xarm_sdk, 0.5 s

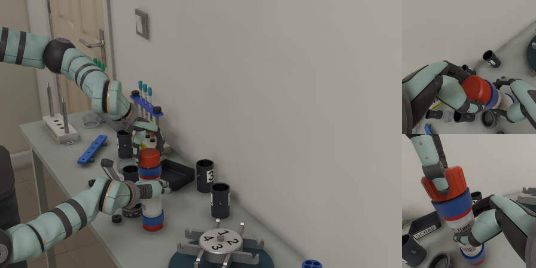R 478 -40 936, 23 84 -50, 96 -27 0, 41, tips 14 12 104, 18 66 105, 5 66 105. L 480 -32 1026, 0 0 -100, -93 -36 0, 47, tips 13 -8 104, 18 -69 105, 4 -67 105. Base. Camera 131 -1403 1712, 31 86 -41, 94 -34 -2
right.set_servo_cartesian([478.2, -39.6, 935.7, 179.9, -60.2, 74.4])
right.set_gripper_position(435)
right.move_thumb(13.9, 12.3, 104.3)
right.move_index(18.3, 66.2, 105.4)
right.move_middle(4.6, 66.1, 105.2)
left.set_servo_cartesian([479.8, -31.8, 1025.9, 179.9, 0.3, -69.2])
left.set_gripper_position(497)
left.move_thumb(12.9, -8.3, 104.3)
left.move_index(17.7, -68.7, 105.4)
left.move_middle(3.6, -67.3, 105.4)
base.move(0.0, 0.0, 0.0)

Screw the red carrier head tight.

right.set_servo_cartesian([478.2, -38.9, 933.3, 180.1, -59.9, 74.2])
right.set_gripper_position(276)
right.move_thumb(16.1, 55.3, 87.3)
right.move_index(16.9, 37.7, 96.5)
right.move_middle(3.7, 51.5, 101.6)
left.set_servo_cartesian([479.4, -29.9, 1024.2, 179.4, 0.0, -132.5])
left.set_gripper_position(319)
left.move_thumb(15.9, -52.4, 89.4)
left.move_index(17.4, -37.7, 96.3)
left.move_middle(4.3, -51.2, 100.2)
base.move(0.2, -0.1, 0.0)
